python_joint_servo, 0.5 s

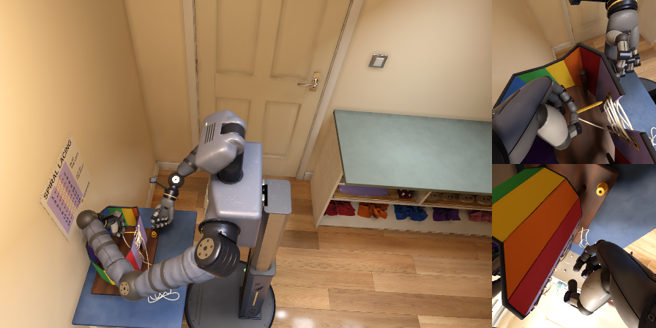R joints 5 51 -54 109 102 -21 104, 365 -60 220, 29 94 19, 5 18 -98, 7, tips 17 31 107, 18 63 108, 6 44 74, -10 40 66, -21 39 60. L joints 51 9 -61 69 72 -85 -28, 472 -19 222, -36 24 -90, -8 95 29, 0, tips 17 -38 106, 19 -52 108, 6 -44 67, -10 -42 60, -21 -41 54. Torso joints 923. Base. Camera 46 649 1600, -4 -61 -79, -100 -3 7
right.servo_j([0.082, 0.897, -0.935, 1.911, 1.781, -0.363, 1.813])
right.gripper.move(0.007)
right.move_thumb(0.017, 0.031, 0.107)
right.move_index(0.018, 0.063, 0.108)
right.move_middle(0.006, 0.044, 0.074)
right.move_ring(-0.010, 0.040, 0.066)
right.move_little(-0.021, 0.039, 0.060)
left.servo_j([0.885, 0.156, -1.059, 1.200, 1.260, -1.488, -0.493])
left.gripper.move(0.000)
left.move_thumb(0.017, -0.038, 0.106)
left.move_index(0.019, -0.052, 0.108)
left.move_middle(0.006, -0.044, 0.067)
left.move_ring(-0.010, -0.042, 0.060)
left.move_little(-0.021, -0.041, 0.054)
torso.move(0.923)
base.move(0.000, 0.000, 0.000)

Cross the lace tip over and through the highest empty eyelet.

right.servo_j([0.187, 0.727, -1.009, 1.688, 1.732, -0.408, 1.844])
right.move_index(0.018, 0.062, 0.108)
left.servo_j([0.822, 0.103, -1.084, 1.029, 1.218, -1.372, -0.621])
left.move_thumb(0.017, -0.041, 0.105)
left.move_index(0.019, -0.049, 0.106)
left.move_middle(0.006, -0.044, 0.066)
left.move_ring(-0.010, -0.042, 0.059)
left.move_little(-0.021, -0.041, 0.053)
